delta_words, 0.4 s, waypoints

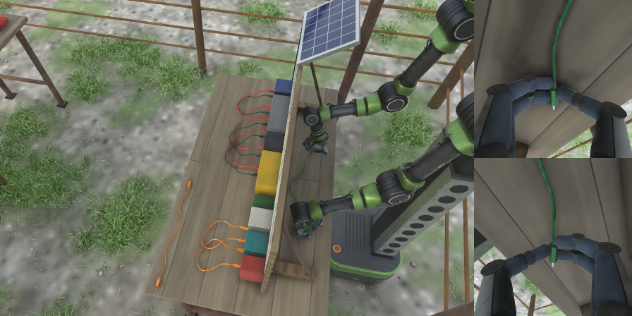R 386 1368 960, -4 100 2, -83 -4 56, 6, tips 0 -12 127, 12 10 130, -12 11 130. L 310 1409 560, -3 100 -1, 96 3 28, 6, tips 0 14 127, 12 -9 130, -12 -10 130. Base. Camera 2248, 0 83 56, 100 0 0

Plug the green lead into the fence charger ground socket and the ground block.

R right 0 close 6t500508496i500492496m500491495 L down 3 tipaway 0 close 6t500490495i500509496m500509496 B500500500
